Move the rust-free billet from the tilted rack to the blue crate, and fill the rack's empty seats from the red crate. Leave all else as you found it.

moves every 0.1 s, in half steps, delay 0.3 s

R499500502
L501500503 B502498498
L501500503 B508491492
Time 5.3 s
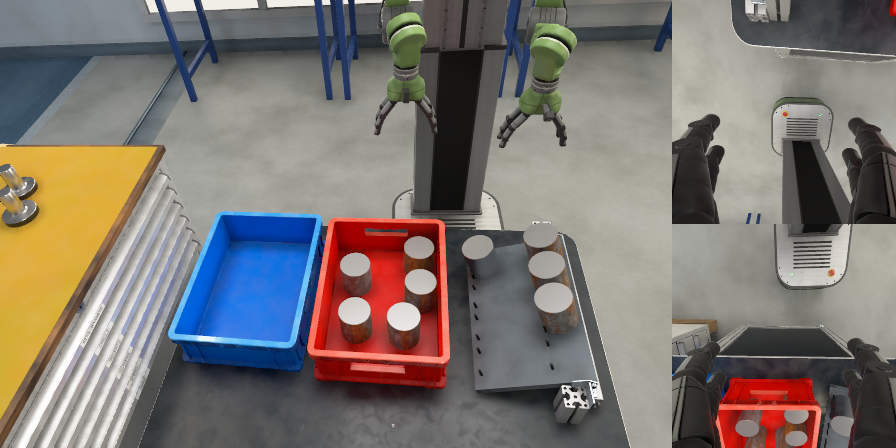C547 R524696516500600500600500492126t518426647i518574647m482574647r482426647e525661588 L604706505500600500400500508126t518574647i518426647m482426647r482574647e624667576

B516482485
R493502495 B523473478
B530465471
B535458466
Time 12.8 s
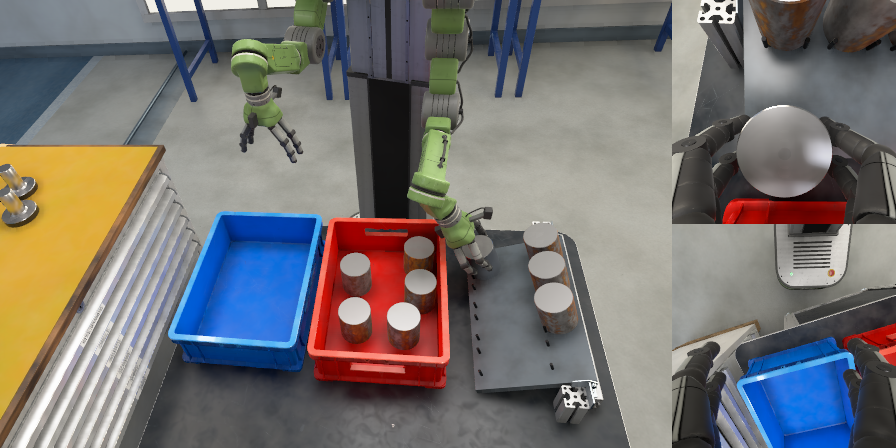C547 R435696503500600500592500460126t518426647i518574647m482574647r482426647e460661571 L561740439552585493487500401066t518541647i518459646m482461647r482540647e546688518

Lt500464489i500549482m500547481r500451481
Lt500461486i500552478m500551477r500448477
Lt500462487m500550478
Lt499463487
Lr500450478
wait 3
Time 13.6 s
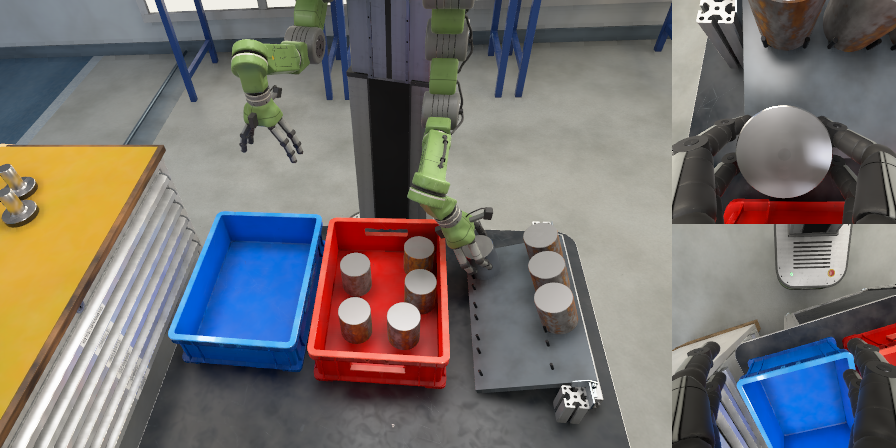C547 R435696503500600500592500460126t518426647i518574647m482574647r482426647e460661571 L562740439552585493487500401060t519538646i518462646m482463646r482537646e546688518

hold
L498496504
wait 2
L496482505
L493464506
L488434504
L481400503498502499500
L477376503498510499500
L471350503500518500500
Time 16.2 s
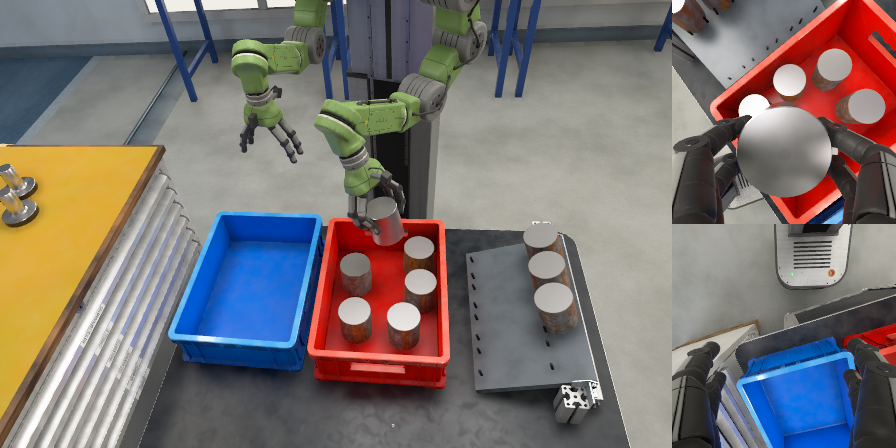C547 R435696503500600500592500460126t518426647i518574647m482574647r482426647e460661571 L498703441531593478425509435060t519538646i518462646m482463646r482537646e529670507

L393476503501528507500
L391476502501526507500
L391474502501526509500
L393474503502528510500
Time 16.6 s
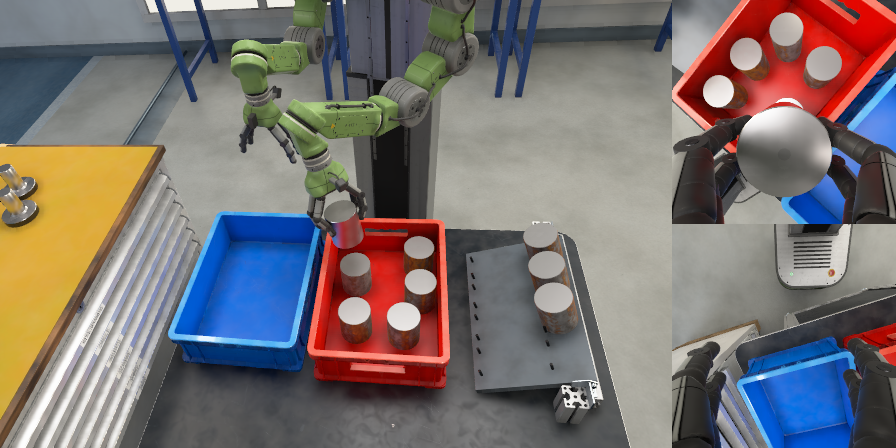C547 R435697503500600500592500460126t518426647i518574647m482574647r482426647e460661571 L475704441523595477413509452060t519538646i518462646m482463646r482537646e517668502

L393474501502528510500
L396478500502528510500
L409498501502530510500
L428526502502532510500
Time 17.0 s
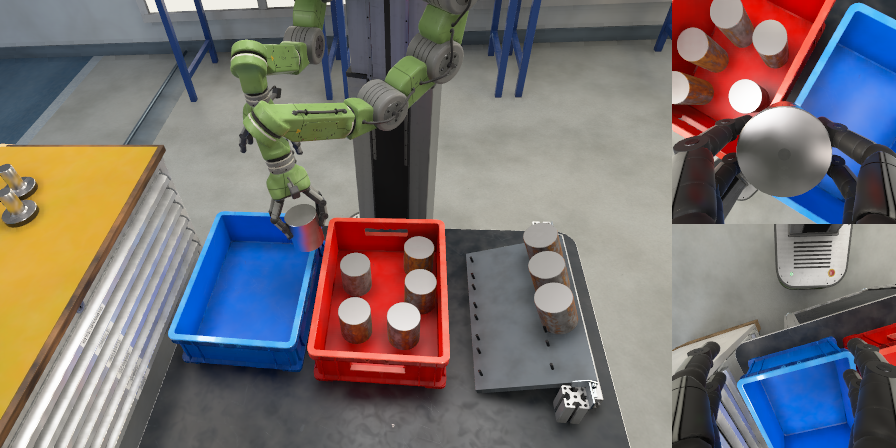C547 R435697503500600500592500460126t518426647i518574647m482574647r482426647e460661571 L452705442515596477405508471060t519538646i518462646m482463646r482537646e504664497

L461554501502532510500
L485566500504530510500
L501570498502526510500
L501562498502524510500
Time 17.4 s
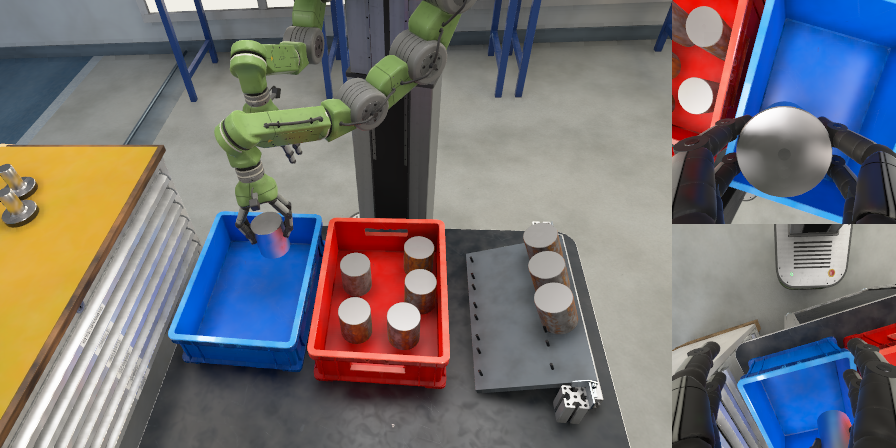C547 R434697503500600500592500460126t518426647i518574647m482574647r482426647e460661571 L434714442507598479400506493060t519538646i518462646m482463646r482537646e497664495

L498544499501516509500
L494520500
L493494497
hold
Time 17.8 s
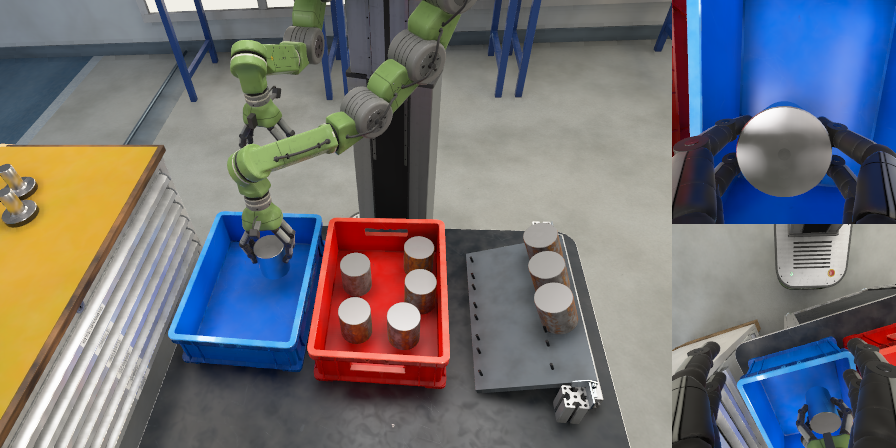C547 R435697503500600500592500460126t518426647i518574647m482574647r482426647e460661571 L435735442500599483401502512060t519538646i518462647m482463646r482537646e500669495

hold
hold
L501492503497500501500
L501508503
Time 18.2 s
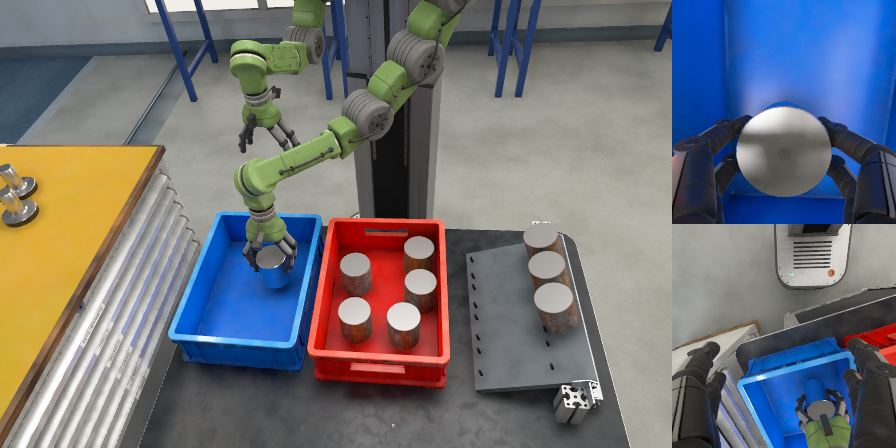C547 R434697503500600500592500460126t518426647i518574647m482574647r482426647e460661571 L433739442498598483401501513060t519538646i518462647m482463646r482537646e500670495

L501512503
L499504502
L501498503497500501500
L502496505
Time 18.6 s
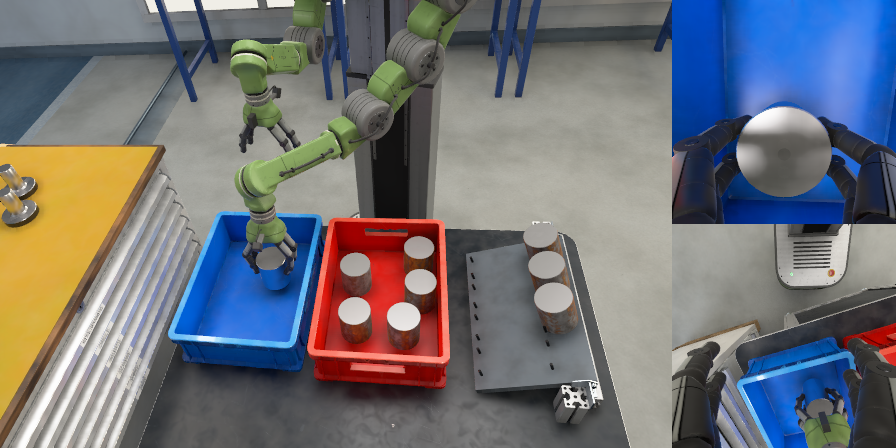C547 R435697503500600500592500460126t518426647i518574647m482574647r482426647e460661571 L434743442498598482401501513060t519538646i518462647m482463646r482537646e499670495

L502488505
hold
Le493486495
L503486503
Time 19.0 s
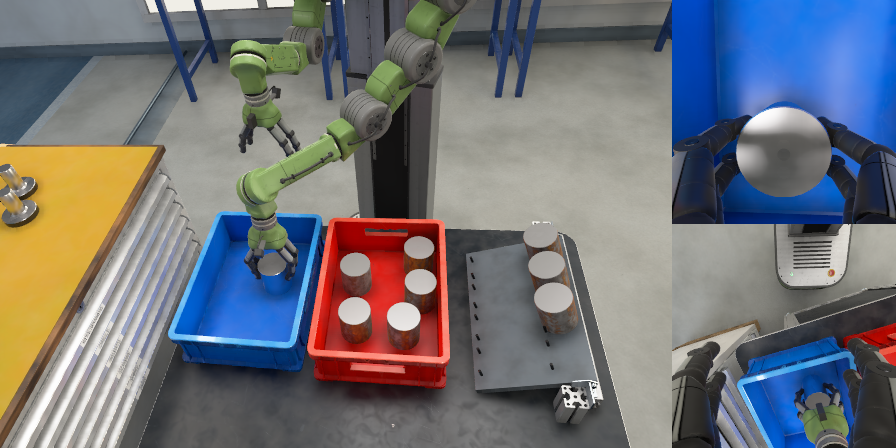C547 R435697503500600500592500460126t518426647i518574647m482574647r482426647e460661571 L433746441498598481401501513060t519538646i518462646m482463646r482537646e499669494

hold
L505480504
hold
hold
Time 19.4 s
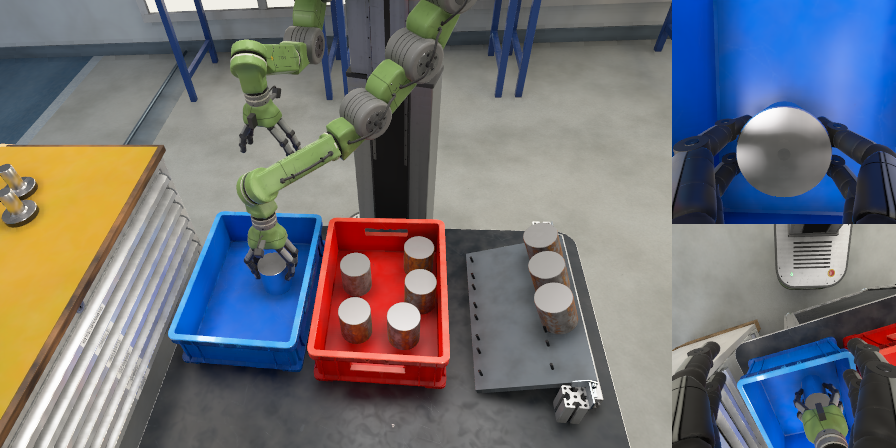C547 R435697503500600500592500460126t518426647i518574647m482574647r482426647e460661571 L433746441498598481401501513060t519538646i518462646m482463646r482537646e499669494

L501482503
L500496500t500468490i500545483m500544483r500456483
L500498500t500486498i500520496m500520496r500480496
L504500502t500501500i500500501m500500501r500501500
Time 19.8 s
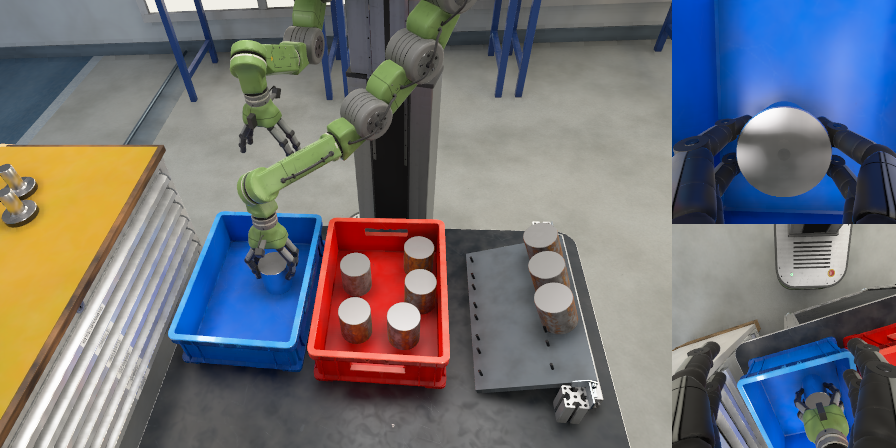C547 R435697503500600500592500460126t518426647i518574647m482574647r482426647e460661571 L433746442498598481401501513060t519538646i518462646m482463646r482537646e499669495

Li500499500m500499500r500501500
Lt500502500i500499500m500499500r500502500
Lt500502500i500499500m500499500r500502500
Lt500505500i500497500m500497500r500504500
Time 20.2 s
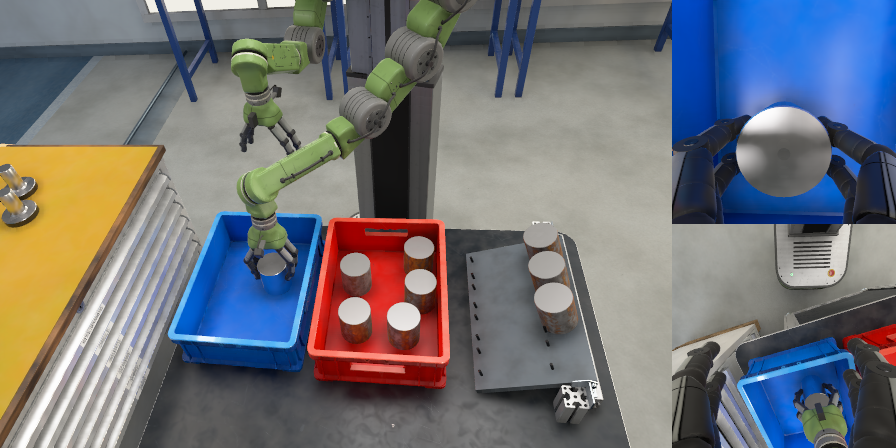C547 R435696503500600500592500460126t518426647i518574647m482574647r482426647e460661571 L433746441498598481401500513063t519539646i518460647m482461647r482539646e498668494

Lt499509500i500492500m500491500r500510500
L505502504t499507500r500508500
Li500495499m500494499
Lm500499499r500501500
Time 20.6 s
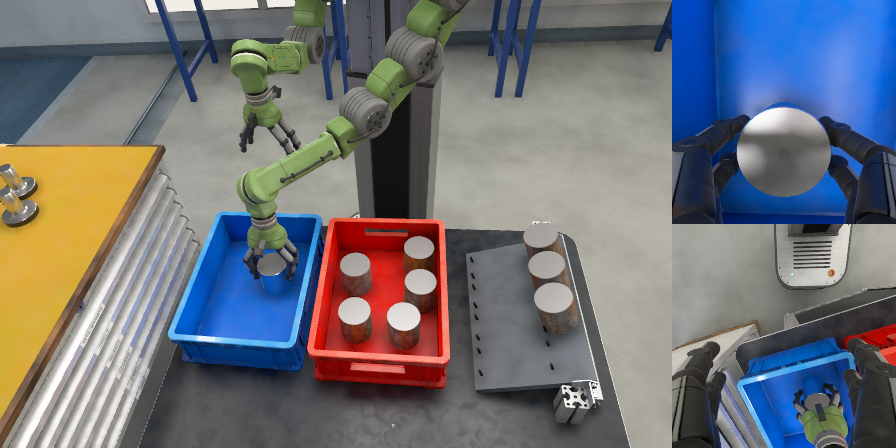C547 R435697503500600500592500460126t518426647i518574647m482574647r482426647e460661571 L433746441498598481401500513072t519544646i518456647m482457647r482543646e498668494

hold
hold
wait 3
L502498501
hold
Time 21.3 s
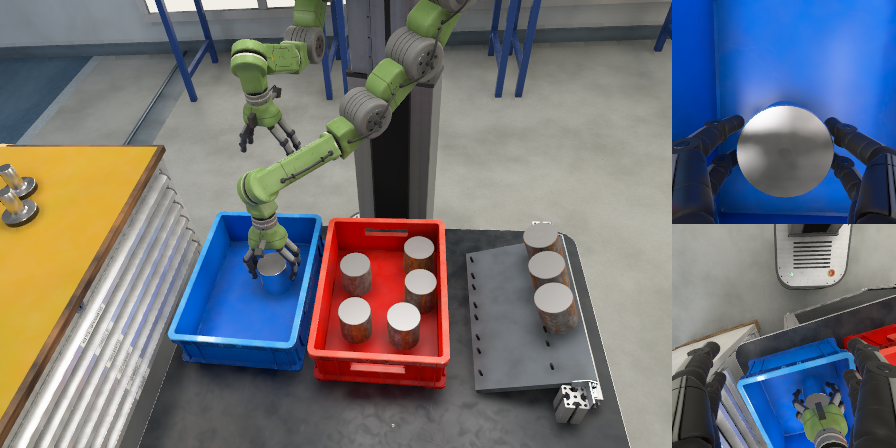C547 R435697503500600500592500460126t518426647i518574647m482574647r482426647e460661571 L433747441498598481401501513081t518549646i518451646m482452646r482548646e498668494

hold
hold
hold
L504498500
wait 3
L504480502
L504460502
L504442502
